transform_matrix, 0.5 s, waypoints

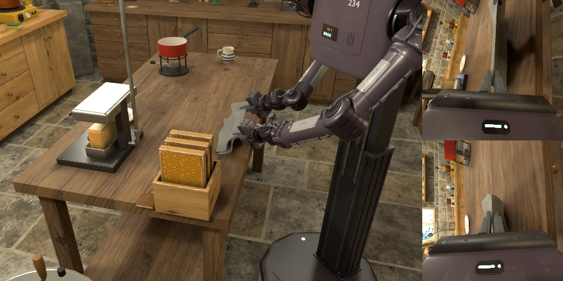R 110 -482 903, 21 -85 -49, -43 37 -82, 5. L 258 -310 903, 8 -89 -45, -43 38 -82, 6. Camera 1003 752 1681, -43 -73 -53, -86 51 0
right matrix: -0.877 -0.432 0.211 0.110 -0.386 0.370 -0.845 -0.482 0.288 -0.822 -0.491 0.903; gripper: 0.005
left matrix: -0.897 -0.433 0.085 0.258 -0.265 0.376 -0.888 -0.310 0.353 -0.819 -0.452 0.903; gripper: 0.006

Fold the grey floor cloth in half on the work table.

right matrix: -0.898 -0.410 0.158 0.057 -0.331 0.396 -0.856 -0.439 0.288 -0.822 -0.492 0.855; gripper: 0.000
left matrix: -0.911 -0.411 0.043 0.217 -0.222 0.399 -0.890 -0.273 0.348 -0.820 -0.454 0.854; gripper: 0.007
